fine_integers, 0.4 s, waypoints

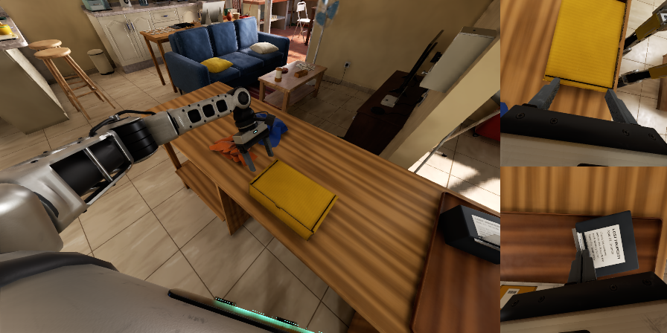R 389 -589 910, 13 29 -95, 97 -25 5, 0. L 498 73 925, -25 -43 -87, -87 49 0, 84. Base. Head 14 50. Camera 115 18 1348, 63 15 -76, 24 -97 0
38872,-58932,90967,-23370,-18198,-4197,35,49828,7284,92473,13415,-23050,3573,8363,0,0,0,2423,8704

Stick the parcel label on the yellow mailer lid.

39764,-59134,92768,-23296,-18136,-4127,0,49812,7286,92480,13415,-23050,3575,8363,-7,2,-3,2399,8687
